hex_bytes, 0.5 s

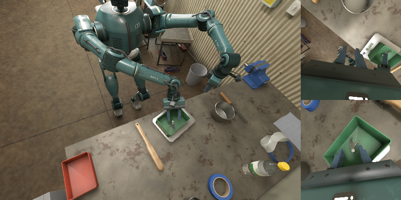R 210 699 300, 17 81 -56, -98 17 -6, 46. L 388 592 445, 0 100 0, -57 0 -82, 25. Camera 765, 10 86 50, 99 -11 0

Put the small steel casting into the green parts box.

A0280240B8008008005CD800800800800800800C4F
